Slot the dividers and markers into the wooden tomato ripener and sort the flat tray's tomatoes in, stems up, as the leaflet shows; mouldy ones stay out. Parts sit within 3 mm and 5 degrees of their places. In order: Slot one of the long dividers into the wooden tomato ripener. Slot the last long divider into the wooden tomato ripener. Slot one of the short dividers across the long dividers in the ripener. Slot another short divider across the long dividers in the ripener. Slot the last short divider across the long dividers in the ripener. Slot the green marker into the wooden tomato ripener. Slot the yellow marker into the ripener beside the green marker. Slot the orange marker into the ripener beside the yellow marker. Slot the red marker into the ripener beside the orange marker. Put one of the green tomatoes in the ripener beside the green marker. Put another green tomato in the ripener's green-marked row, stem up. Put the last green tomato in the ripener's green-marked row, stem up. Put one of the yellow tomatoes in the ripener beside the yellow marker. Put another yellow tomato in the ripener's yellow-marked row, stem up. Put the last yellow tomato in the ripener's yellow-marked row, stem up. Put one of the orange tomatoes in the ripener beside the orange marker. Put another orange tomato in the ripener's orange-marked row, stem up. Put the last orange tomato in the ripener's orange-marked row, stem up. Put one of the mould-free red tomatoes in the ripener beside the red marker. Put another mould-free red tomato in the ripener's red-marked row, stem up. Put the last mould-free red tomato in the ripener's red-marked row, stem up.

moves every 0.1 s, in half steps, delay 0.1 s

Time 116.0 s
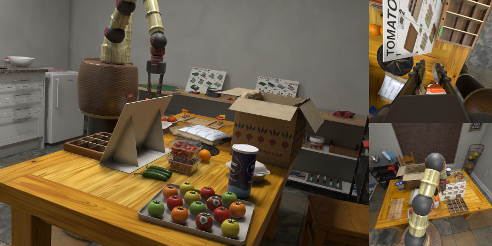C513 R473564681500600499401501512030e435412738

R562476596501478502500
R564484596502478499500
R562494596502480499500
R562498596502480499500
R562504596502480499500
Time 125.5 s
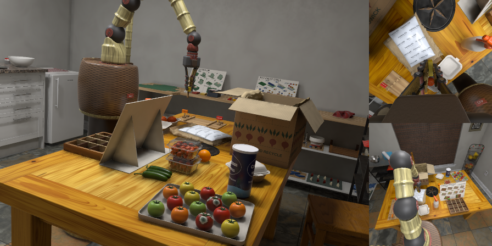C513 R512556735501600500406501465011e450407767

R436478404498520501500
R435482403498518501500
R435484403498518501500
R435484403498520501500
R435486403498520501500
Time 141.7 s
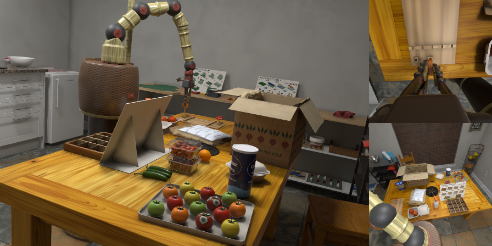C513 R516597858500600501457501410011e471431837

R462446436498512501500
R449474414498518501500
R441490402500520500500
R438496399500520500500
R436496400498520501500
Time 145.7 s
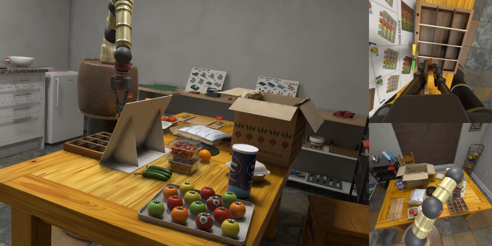C513 R433587642500600501405499530011e415440707

R518514400496518500500
R515532417496516500500
R512550443
R507558468
R503550488497500499500
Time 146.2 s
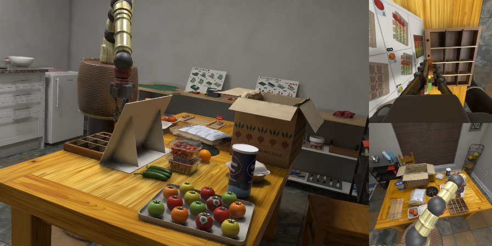C513 R437596620499600501409499542011e416461698

R501532497
R499512503
hold
R500496504
hold
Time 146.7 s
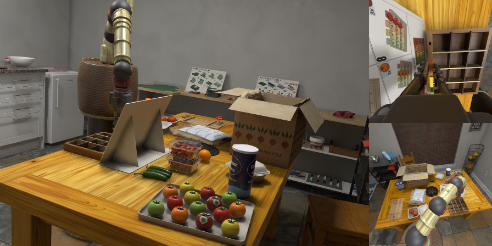C513 R438602619500600499409500542011e417465697

hold
hold
R500496504
R502496508
hold
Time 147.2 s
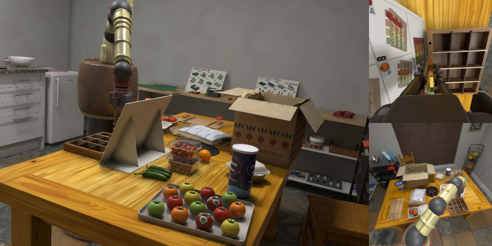C513 R438603619500600500409500542011e417464697

hold
R499496503
hold
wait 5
R497500504
R497504504
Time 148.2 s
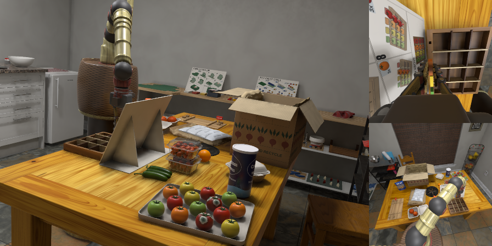C513 R438603619500600500409500542011e417465697

R498508505
R500508504
R499506503
R499506503
R499506503
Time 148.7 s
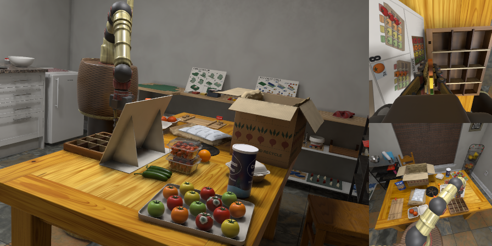C513 R438606619500600500409500542011e417467696

R500508504
R499504503
hold
hold
hold
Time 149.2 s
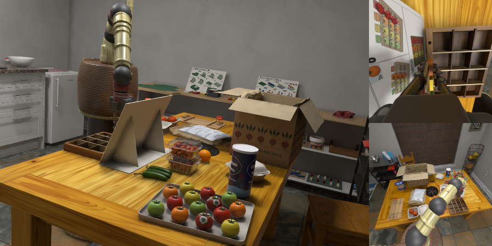C513 R438608619500600500409500542011e417468696

R500500504
R500506504
R499510503
R499510503
R499506503
R499500503500500500519
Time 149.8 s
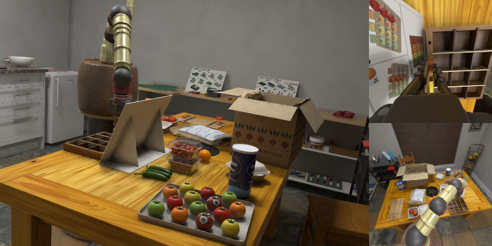C513 R438611619499600500409500542011e417471696

R499500503
hold
hold
hold
hold
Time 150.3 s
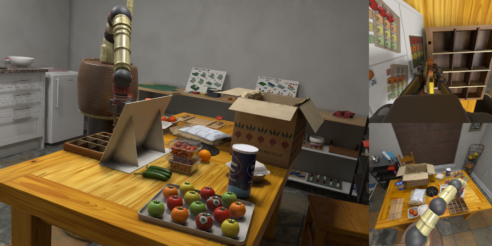C513 R438611619499600500409499542018e417472695

R500494504
hold
hold
hold
R500476504
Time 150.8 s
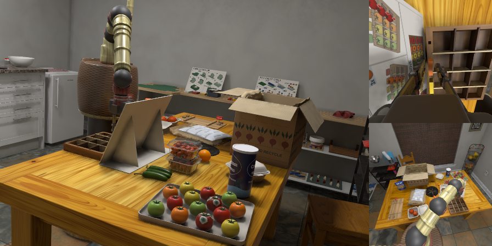C513 R438611619499600500409500542030e417471696

R502454508
R511426517
R518414533500496500500
R532412551500488500500
R543420570500482500500
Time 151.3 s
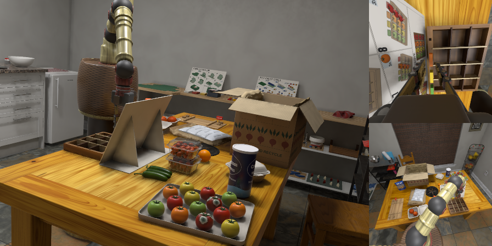C513 R441596624500600499408500540030e419454702

R550430580503480501500
R554436583503482501500
R554440585503482501500
R553440586502480499500
R554440585502480499500
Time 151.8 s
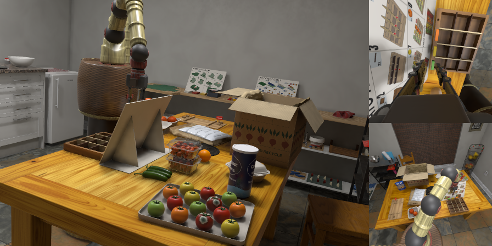C513 R455579645499600499403500524030e426433716

R554442587502480499500
R556446588503480501500
R556448588503480501500
R559452589503480501500
R558458592502480499500
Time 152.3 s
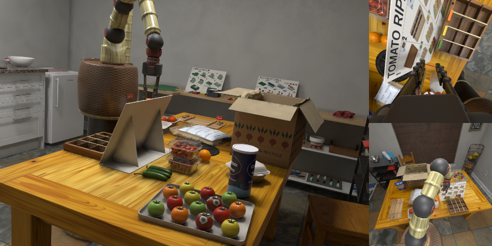C513 R469566667500600499400500505030e432419732

R560468596502480499500
R561476597502480499500
R562486596502480499500
R562496596502482499500
R562506596503482501500
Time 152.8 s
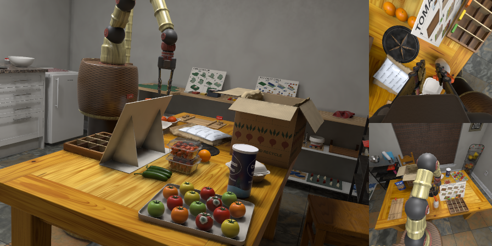C513 R486560691500600499401500487030e439412746

R562510596502480499500
R560514596502480499500
R560516596502480499500
R560518596502480499500
R559520594502480499500e552516535
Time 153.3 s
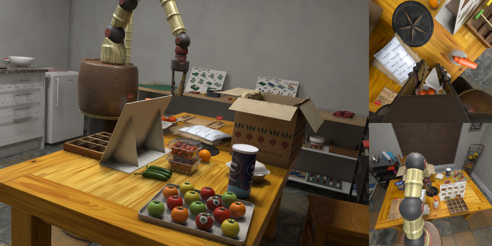C513 R503564716499600499405499470030e450414758

R558522592502480499500e552520535
R560524591501482497500e551524537
R558526592503482496500e550530538
R558524592504480498500e551530540
R558524592502480499500e551532542
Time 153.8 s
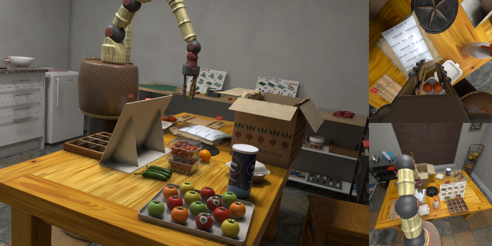C513 R519571741500600499411499454030e462418769

R560524591501480497500e550534544
R560524591501480497500e548536544
R557524590502480499500e547538546
R557524590502482499500e546540544
R559524589501482497500
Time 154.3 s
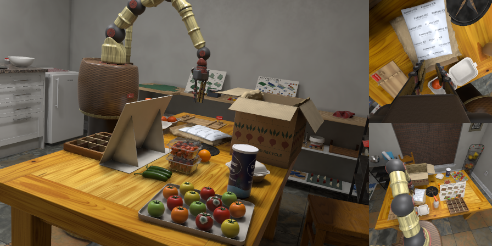C513 R536578766499600499421499438030e474426782

R558524592501480497500
R558524592502480499500
R557524590504480498500
R559524589503480496500
R559522589501482497500
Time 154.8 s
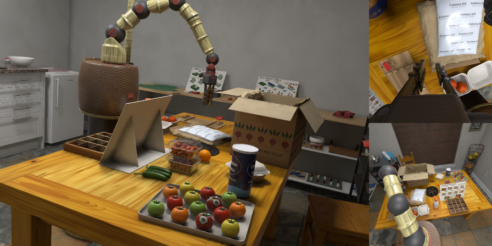C513 R552585790499600500434499425030e484437796

R558522592501482497500
R558524592502480499500
R557524590502480499500
R559522589501480497500
R555524587501482497500
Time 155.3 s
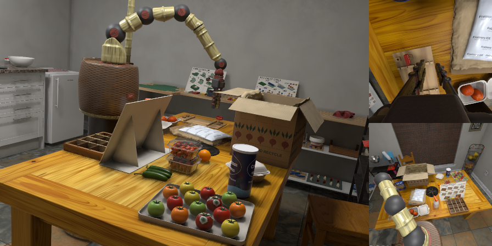C513 R568592814499600499448499415030e492453810

R548528577501484497500
R536532560501488497500
R521530534
R509522514
R500510500
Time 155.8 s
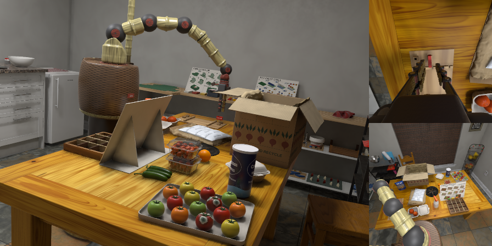C513 R579601831500600499457499410030e496467818

hold
R495496498502500499500
hold
hold
hold
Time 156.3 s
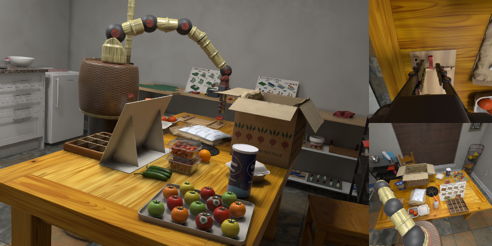C513 R579602831500600500457500410030e496468817

hold
hold
R496494495
hold
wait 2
R496510497
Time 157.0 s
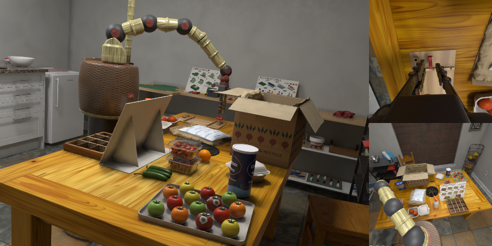C513 R579602830500600500457500410030e496467817

R496526497500498500500
R496538497
R496540497
R496532497
R495522498
